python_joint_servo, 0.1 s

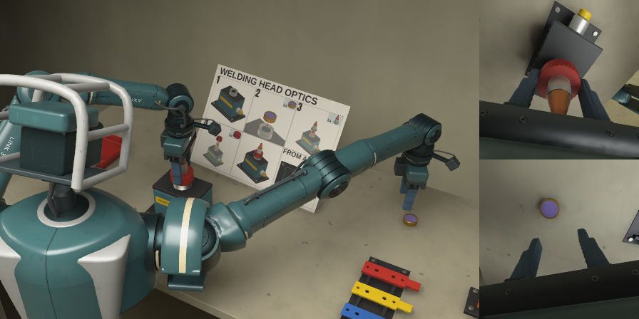R joints -66 126 -1 17 -18 88 -138, 408 -718 93, 1 1 -100, -100 6 -1, 54. L joints 133 -17 -118 71 -35 73 148, 390 -148 150, 0 0 -100, -98 18 0, 57. Torso joints 313. Base. Camera -704 -343 999, 81 4 -59, 6 -100 2
right.servo_j([-1.152, 2.193, -0.017, 0.291, -0.306, 1.532, -2.413])
right.gripper.move(0.054)
left.servo_j([2.313, -0.304, -2.068, 1.231, -0.614, 1.282, 2.585])
left.gripper.move(0.057)
torso.move(0.313)
base.move(0.000, 0.000, 0.000)

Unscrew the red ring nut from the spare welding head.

right.servo_j([-1.150, 2.194, -0.018, 0.293, -0.306, 1.531, -2.413])
left.servo_j([2.329, -0.306, -2.083, 1.242, -0.600, 1.262, 2.675])
left.gripper.move(0.047)
